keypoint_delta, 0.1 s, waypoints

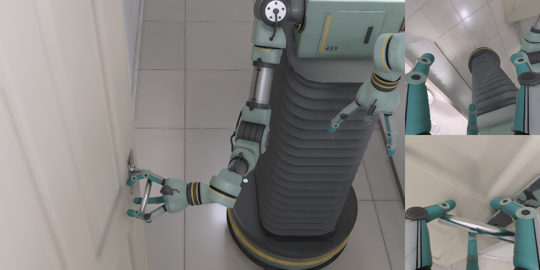R -145 1207 809, -96 26 6, 8 6 99, 64, tips 0 -43 145, 38 22 145, -29 16 147. L 420 978 869, 0 100 0, -100 0 -2, 142, tips 0 82 147, 71 -41 147, -71 -41 147. Camera 2186, 2 76 65, 100 -3 0

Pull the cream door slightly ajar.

R502495499499485503495503477t500509499i489493498m511494496 L501500500499500500499500500
